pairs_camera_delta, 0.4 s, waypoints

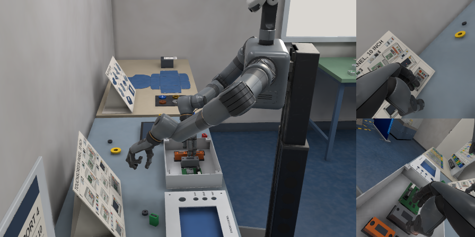R 59 148 1729, -2 91 42, 9 42 -90, 45, tips 17 15 124, 26 77 125, 6 77 125, -13 41 62. L -150 189 1503, 0 91 41, 99 6 -13, 30, tips 17 -23 123, 26 -70 125, 6 -70 125, -13 -40 67. Base. Camera 928, 1 -91 -41

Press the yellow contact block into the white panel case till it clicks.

R: position x=+0 y=-16 z=-7 rotation rx=+0.0 ry=+0.0 rz=-0.1 grip=-1 thumb thumb_x=+0 thumb_y=+0 thumb_z=+0 index index_x=+0 index_y=+0 index_z=+0 middle middle_x=+0 middle_y=+0 middle_z=+0 ring ring_x=+0 ring_y=-1 ring_z=+4 | L: position x=+0 y=+1 z=+0 thumb thumb_x=+0 thumb_y=+1 thumb_z=+0 index index_x=+0 index_y=+0 index_z=+0 ring ring_x=+0 ring_y=+0 ring_z=+0 | base forward=+0 left=+0 turn_left=+0.0
